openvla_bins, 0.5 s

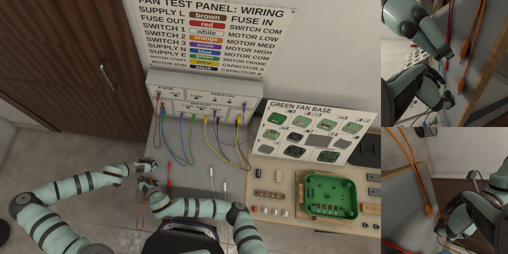R -177 226 1094, 15 -31 94, -97 -21 9, 10, tips 14 23 91, 14 56 92, 5 36 62. L -187 151 1125, 9 -32 94, -99 -13 5, 10, tips 14 -23 91, 14 -56 92, 5 -37 62. Base. Camera 1146, 0 -36 -93

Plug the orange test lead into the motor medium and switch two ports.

128 139 156 128 128 128 33 128 128 128 128 128 128 128 128 128 128 139 156 129 126 121 34 128 128 128 128 128 128 128 128 128 128 128 128
